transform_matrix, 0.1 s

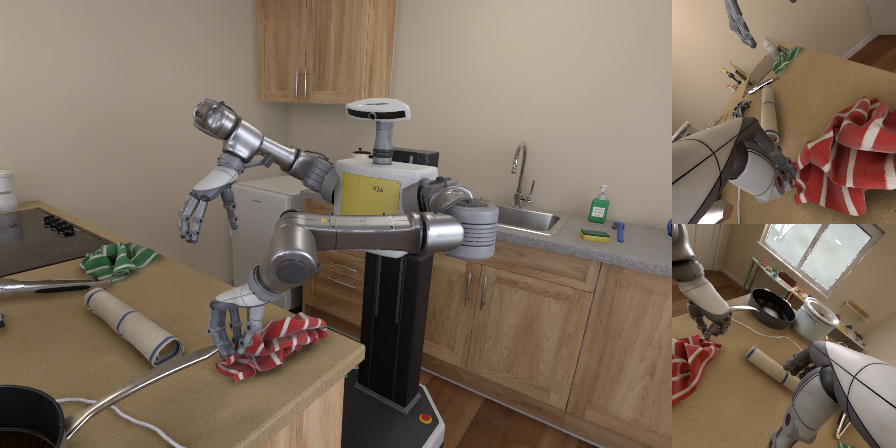R 627 -96 1113, 0 0 -100, 100 0 0, 104, tips 9 -10 133, 25 112 135, 7 113 135, -11 114 131. L 754 131 966, 14 -1 -99, -16 99 -4, 0, tips 17 -42 134, 25 -53 135, 7 -55 135, -11 -56 131. Base. Camera 1162 657 1400, -77 -58 -28, -61 79 4
right matrix: 0.001 1.000 0.000 0.627 1.000 -0.001 0.002 -0.096 0.002 0.000 -1.000 1.113; gripper: 0.104; thumb: 0.009 -0.010 0.133; index: 0.025 0.112 0.135; middle: 0.007 0.113 0.135; ring: -0.011 0.114 0.131
left matrix: -0.977 -0.162 0.135 0.754 -0.165 0.986 -0.013 0.131 -0.131 -0.035 -0.991 0.966; gripper: 0.000; thumb: 0.017 -0.042 0.134; index: 0.025 -0.053 0.135; middle: 0.007 -0.055 0.135; ring: -0.011 -0.056 0.131
base: 0.000 0.000 0.000

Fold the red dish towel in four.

right matrix: 0.001 1.000 0.001 0.627 1.000 -0.001 0.001 -0.095 0.001 0.001 -1.000 1.113
left matrix: -0.950 -0.290 0.117 0.750 -0.292 0.956 -0.002 0.133 -0.111 -0.036 -0.993 0.971; gripper: 0.037; thumb: 0.013 -0.019 0.134; index: 0.027 -0.079 0.137; middle: 0.007 -0.076 0.135; ring: -0.011 -0.080 0.132
